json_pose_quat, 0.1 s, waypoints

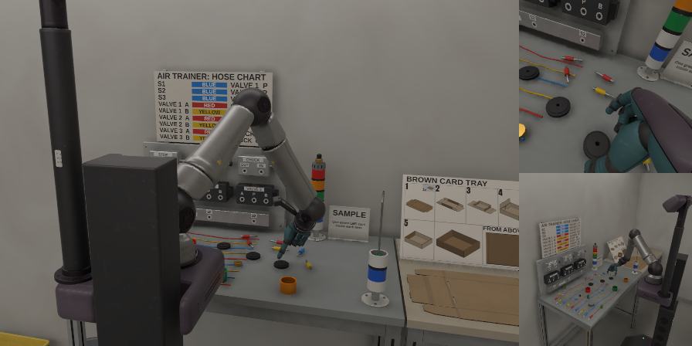R 532 -182 61, 1 43 -90, 100 -2 0, 52, tips 15 1 125, 15 92 126, 6 44 74, -10 40 66, -21 39 60. Base. Camera -801 -381 641, 95 20 -24, 21 -98 1
{"arm": {"position": [0.532, -0.182, 0.061], "rotation": [0.153, -0.696, -0.684, -0.156], "gripper": 0.052, "thumb": [0.015, 0.001, 0.125], "index": [0.015, 0.092, 0.126], "middle": [0.006, 0.044, 0.074], "ring": [-0.010, 0.040, 0.066], "little": [-0.021, 0.039, 0.060]}, "base": [0.000, 0.000, 0.000]}

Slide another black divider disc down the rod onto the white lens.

{"arm": {"position": [0.533, -0.182, 0.061], "rotation": [0.152, -0.696, -0.684, -0.156], "gripper": 0.053}}
